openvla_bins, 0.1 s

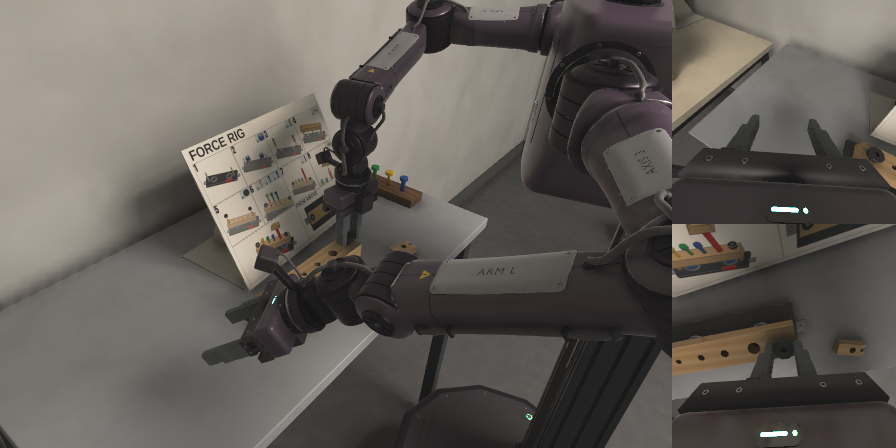R 25 24 1039, -5 83 55, 69 -37 62, 28. L -154 154 702, -83 36 44, 20 -53 82, 70. Base. Camera 684, 5 -83 -55

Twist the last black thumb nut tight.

128 128 128 126 161 150 0 128 128 128 128 128 128 162 128 128 128
